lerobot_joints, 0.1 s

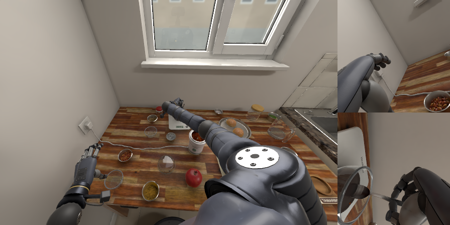R joints 45 34 -41 54 -16 -76 25, 619 -571 111, -33 -76 -56, 90 -43 4, 0, tips 18 35 107, 19 54 109, 7 44 65, -10 42 58, -21 41 53. L joints 0 20 -28 124 2 -38 24, 496 44 174, 54 -37 -76, -73 24 -64, 96, tips 15 23 117, 21 -117 117, 4 -117 118, -13 -118 115, -27 -112 97. Torso joints 822. Base. Head -37 41. Camera 117 -51 681, 60 -45 -66, -60 -80 0
{"right_j1.pos": 45.3, "right_j2.pos": 34.4, "right_j3.pos": -40.5, "right_j4.pos": 53.8, "right_j5.pos": -15.6, "right_j6.pos": -76.2, "right_j7.pos": 25.0, "right_grip.pos": 0, "right_thumb_x.pos": 17.5, "right_thumb_y.pos": 34.9, "right_thumb_z.pos": 106.5, "right_index_x.pos": 19.1, "right_index_y.pos": 53.8, "right_index_z.pos": 108.6, "right_middle_x.pos": 6.6, "right_middle_y.pos": 44.3, "right_middle_z.pos": 64.7, "right_ring_x.pos": -9.7, "right_ring_y.pos": 42.1, "right_ring_z.pos": 57.9, "right_little_x.pos": -21.1, "right_little_y.pos": 40.5, "right_little_z.pos": 52.8, "left_j1.pos": -0.3, "left_j2.pos": 19.8, "left_j3.pos": -28.3, "left_j4.pos": 124.3, "left_j5.pos": 1.8, "left_j6.pos": -37.6, "left_j7.pos": 24.2, "left_grip.pos": 100, "left_thumb_x.pos": 15.3, "left_thumb_y.pos": 23.1, "left_thumb_z.pos": 117.1, "left_index_x.pos": 21.1, "left_index_y.pos": -116.8, "left_index_z.pos": 117.4, "left_middle_x.pos": 3.7, "left_middle_y.pos": -117.1, "left_middle_z.pos": 118.5, "left_ring_x.pos": -12.8, "left_ring_y.pos": -117.9, "left_ring_z.pos": 114.9, "left_little_x.pos": -27.3, "left_little_y.pos": -111.6, "left_little_z.pos": 97.0, "t1.pos": 821.6, "forward.pos": 0.0, "left.pos": 0.0, "turn_left.pos": 0.0, "pan.pos": -36.7, "tilt.pos": 41.1}

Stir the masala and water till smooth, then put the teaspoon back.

{"right_j1.pos": 46.3, "right_j2.pos": 31.3, "right_j3.pos": -42.1, "right_j4.pos": 53.6, "right_j5.pos": -18.3, "right_j6.pos": -79.8, "right_j7.pos": 25.2, "right_grip.pos": 0, "right_thumb_x.pos": 18.7, "right_thumb_y.pos": 39.9, "right_thumb_z.pos": 103.9, "right_index_x.pos": 19.8, "right_index_y.pos": 48.7, "right_index_z.pos": 105.5, "right_middle_x.pos": 6.5, "right_middle_y.pos": 44.3, "right_middle_z.pos": 64.6, "right_ring_x.pos": -9.8, "right_ring_y.pos": 42.2, "right_ring_z.pos": 57.5, "right_little_x.pos": -20.6, "right_little_y.pos": 40.6, "right_little_z.pos": 52.9, "left_j1.pos": -0.3, "left_j2.pos": 19.8, "left_j3.pos": -28.3, "left_j4.pos": 124.4, "left_j5.pos": 1.8, "left_j6.pos": -37.6, "left_j7.pos": 24.2, "left_grip.pos": 100, "left_thumb_x.pos": 14.7, "left_thumb_y.pos": 23.3, "left_thumb_z.pos": 117.1, "left_index_x.pos": 20.7, "left_index_y.pos": -117.5, "left_index_z.pos": 116.9, "left_middle_x.pos": 3.8, "left_middle_y.pos": -117.2, "left_middle_z.pos": 118.4, "left_ring_x.pos": -12.7, "left_ring_y.pos": -118.0, "left_ring_z.pos": 114.9, "left_little_x.pos": -28.3, "left_little_y.pos": -114.0, "left_little_z.pos": 95.4, "t1.pos": 821.5, "forward.pos": 0.0, "left.pos": 0.0, "turn_left.pos": 0.0, "pan.pos": -36.7, "tilt.pos": 41.1}
